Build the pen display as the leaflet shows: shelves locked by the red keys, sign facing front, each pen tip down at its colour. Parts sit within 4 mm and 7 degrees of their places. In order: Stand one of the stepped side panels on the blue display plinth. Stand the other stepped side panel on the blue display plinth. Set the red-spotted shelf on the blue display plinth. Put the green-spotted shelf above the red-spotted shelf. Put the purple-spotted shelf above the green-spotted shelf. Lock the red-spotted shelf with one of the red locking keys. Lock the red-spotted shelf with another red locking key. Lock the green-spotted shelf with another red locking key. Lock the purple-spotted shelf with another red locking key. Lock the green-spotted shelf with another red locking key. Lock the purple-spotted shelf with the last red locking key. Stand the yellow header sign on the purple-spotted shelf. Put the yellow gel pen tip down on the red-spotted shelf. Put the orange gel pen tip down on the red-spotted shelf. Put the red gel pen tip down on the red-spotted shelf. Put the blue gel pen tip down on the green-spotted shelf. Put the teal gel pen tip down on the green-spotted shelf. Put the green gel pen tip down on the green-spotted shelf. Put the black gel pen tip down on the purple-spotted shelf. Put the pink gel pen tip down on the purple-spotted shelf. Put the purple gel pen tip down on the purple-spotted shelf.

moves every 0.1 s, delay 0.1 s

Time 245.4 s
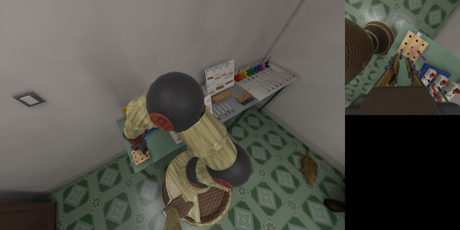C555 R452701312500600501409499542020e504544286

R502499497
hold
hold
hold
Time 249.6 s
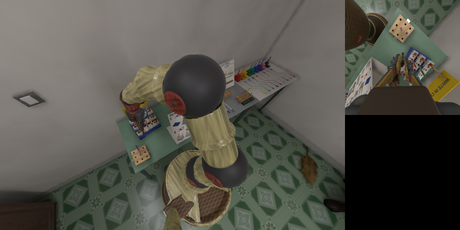C555 R448669349498600498404499528010e511539292

R495473553501494500500
R494473553501495500500
R495472552502495500500
R495473551502494499500
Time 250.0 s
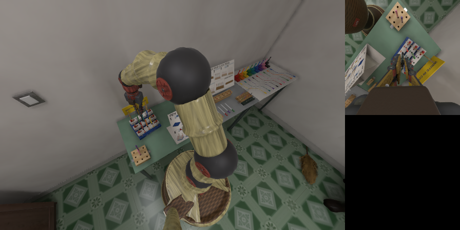C555 R445659370499600499402499521010e507540300

R495473551501494499500
R495475549501495499500
R496484544501495500500
R497495536501496500500
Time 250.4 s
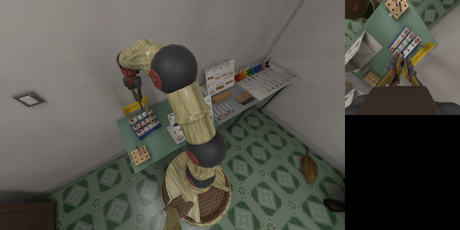C555 R442650389500600499401500513010e502544311

R499514524501497500500
R500529515
R501542505
R501544501
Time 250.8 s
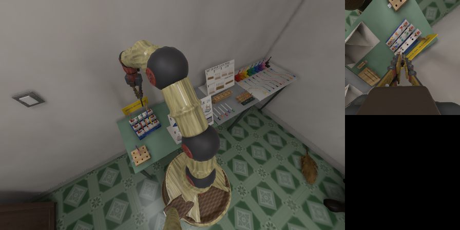C555 R441660396500600499401500510010e498549318

R501541499
R501535499
R501524499
R502515499
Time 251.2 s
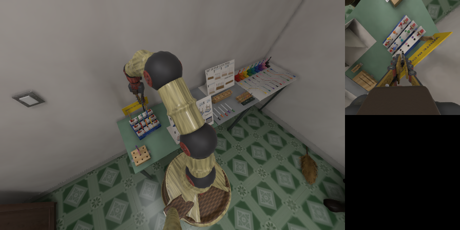C555 R441675396500600499401500510010e495554322

hold
R502501499
hold
hold
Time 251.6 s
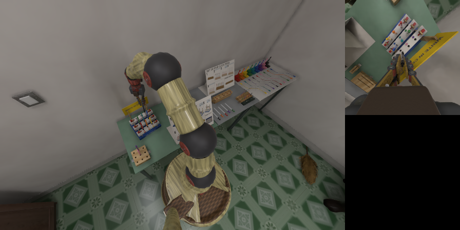C555 R441677396500600500401500510010e495554322

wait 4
R501499500
R501500500
R501501501500500499500
R501502501500500498500
R500503501
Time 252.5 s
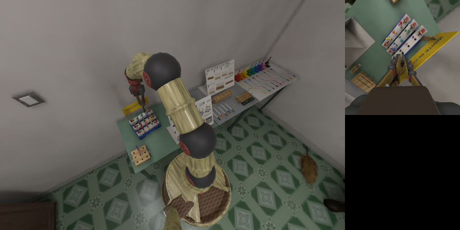C555 R441677396501600500401501510010e494555323

R500503500500500499500
R501503500
R502504500
R502504500
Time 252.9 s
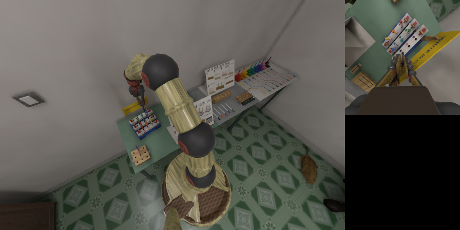C555 R441679397503600500401503510010e493556324

R502504500
R502504500
R502504499
R501504499
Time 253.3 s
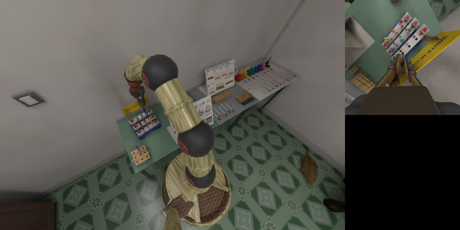C555 R441682397503600500401503510010e493557325

R501504499
R501503500
R502502500
hold
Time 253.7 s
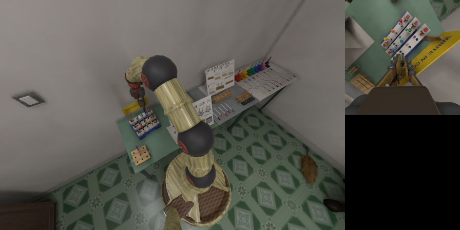C555 R441684397503600500401503510010e492558325

hold
hold
R501498500
hold
hold
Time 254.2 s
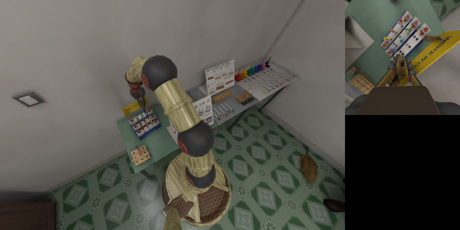C555 R441684397502600500401502510010e492558325

hold
R502498499500500500510
hold
hold
hold
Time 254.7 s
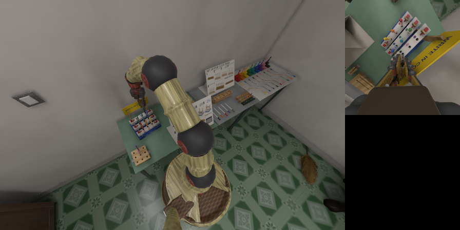C555 R441684397503600500401503510010e492558325

R501499500
hold
hold
hold
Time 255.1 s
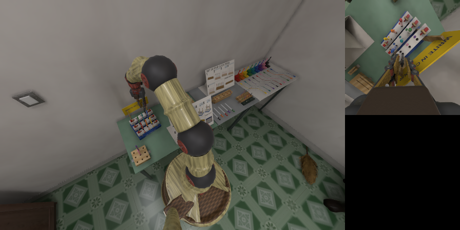C555 R441684397503600500401503510020e492558325

R502490500
R502482499
R501470498
R502467494
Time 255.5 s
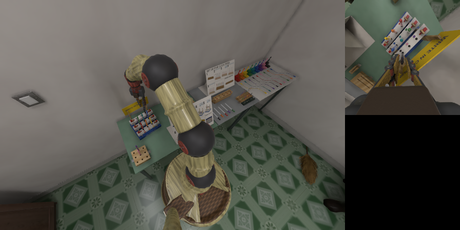C555 R441678396503600500401503510020e494556323

R501474486
R501489474500501500500
R500505460
R499514450500501500500
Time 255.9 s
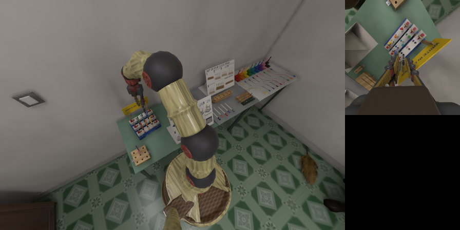C555 R441673387502600500401502511020e496550316

R500520443500501501500
R500520442
R501520442499501501500
R501520443
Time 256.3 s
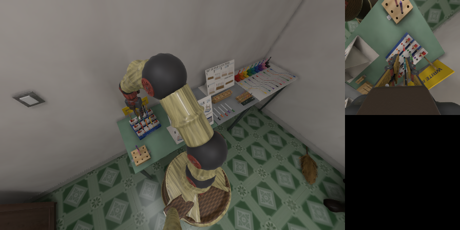C555 R440681365502600501401501512020e498547306

R500520443499502501500
R500520443
R500520443
R500520443499501501500
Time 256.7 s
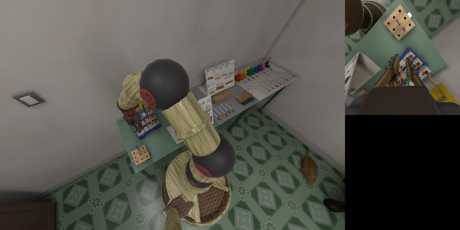C555 R440690342501600501401501514020e498546297

R500520443
R500519446499501501500
R500517453499501501500
R500513462
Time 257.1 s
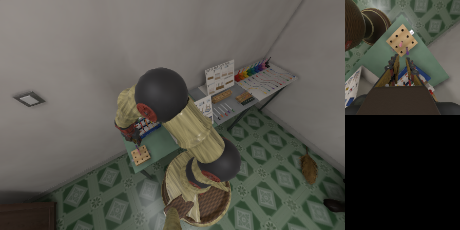C555 R440698321500600501401500516020e496546291

R501508473
R501504484
R501501493
R501500498499501500500
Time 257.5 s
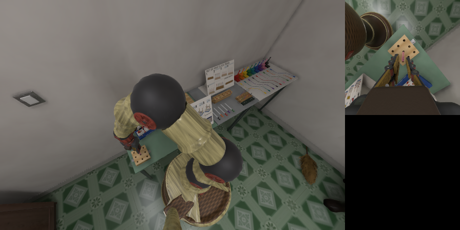C555 R440701314500600501401500516020e495547288

hold
hold
hold
hold
hold
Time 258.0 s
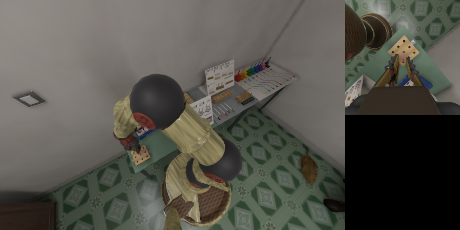C555 R440702314500600500401500517020e495547288

hold
R501504500500500501500
R501510500
R501518500500500502500
R500521501500500503500
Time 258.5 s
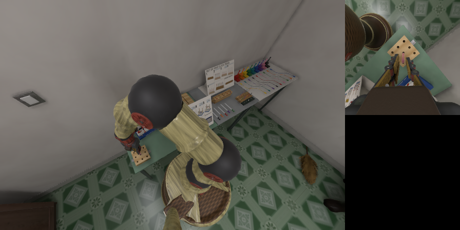C555 R440706314499600500401499517020e492549290

R501518501
R501511501
hold
hold
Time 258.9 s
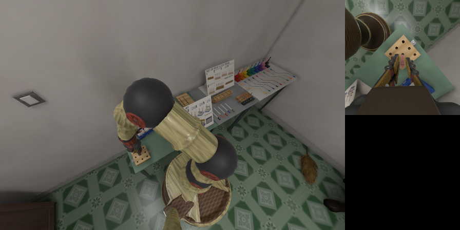C555 R440712314497600500401498517020e489552292

hold
R502499500500500501489
hold
hold
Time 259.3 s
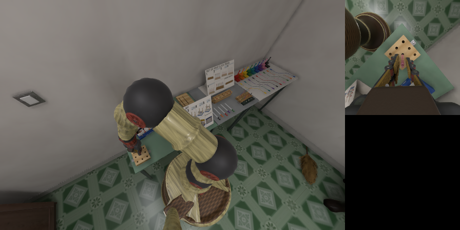C555 R440712314497600500401497517020e490552292

hold
R501498499
hold
hold
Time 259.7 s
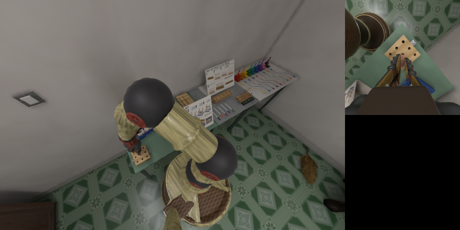C555 R440712314497600500401497517010e490551292

R501498500500500500497
hold
hold
hold
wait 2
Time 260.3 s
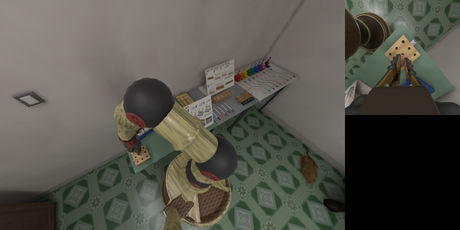C555 R440711314497600500401497517009e490551292

hold
R501492500
R501483500
R501467500
R502455499
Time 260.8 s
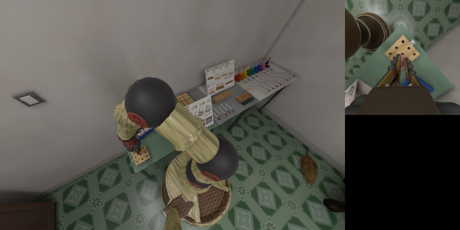C555 R440708314497600500401497517009e494548290

R502445499
R502442500
R501441505
R500444511
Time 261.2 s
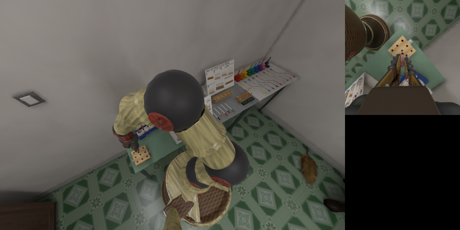C555 R439686314496600500401496517009e508540283

R499452525499499499500
R498461539
R497471550500498498500
R496476554
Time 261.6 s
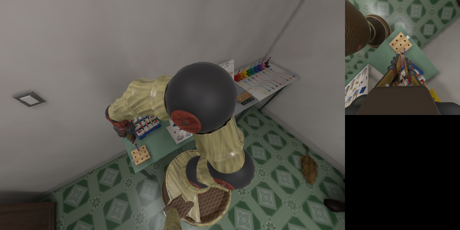C555 R438669326496600499401497516009e512537284

R497479555
R497479555500499499500
R498479555501498499500
R497479556
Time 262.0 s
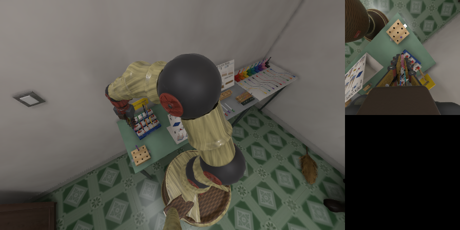C555 R436661347498600499401498514009e507538292

R497479555
R497479555501499499500
R498480554
R498481553501498499500
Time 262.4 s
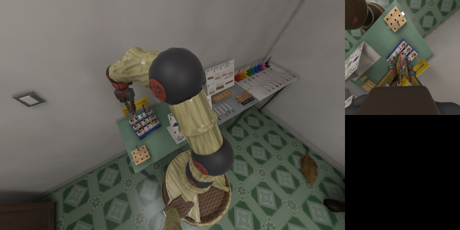C555 R434653369499600499401499512009e502541303

R498489547
R498500539
R500518526
R500532515
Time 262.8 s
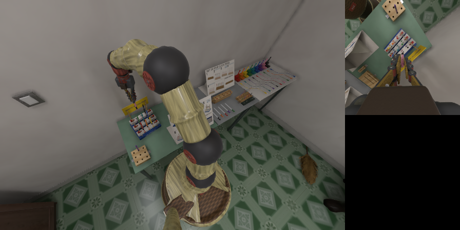C555 R433650386500600499401500511009e497546312

R501542505
R501544501
R502541499
R502535499
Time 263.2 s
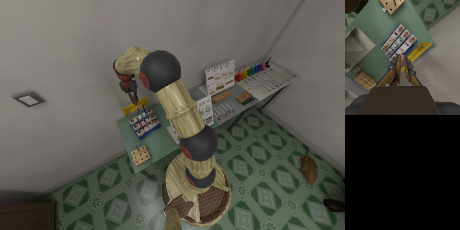C555 R433667389500600499401500511009e493552318

R502524500
R502514500
R502505500
hold
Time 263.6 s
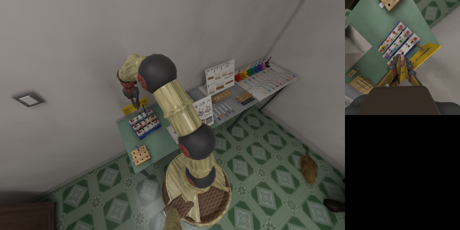C555 R433676389500600500401500511009e492554319

hold
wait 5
R501499499
R501500500
R501501500
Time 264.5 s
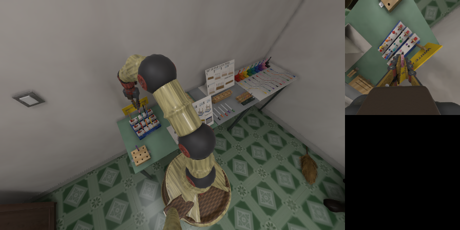C555 R433677389500600500401500511009e491554320

R501502501500500499500
R500503501
R500503501
R501503500
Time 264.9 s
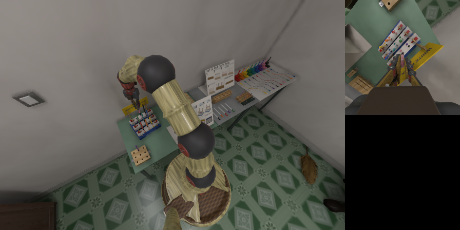C555 R432679390501600500401501511009e490555321

R502503500501500500500
R502504500
R501504500
R501504500
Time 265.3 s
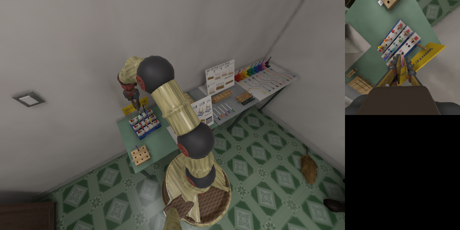C555 R432681390501600500401501511009e490556321

R501504499
R502504499
R502504499
R502503500
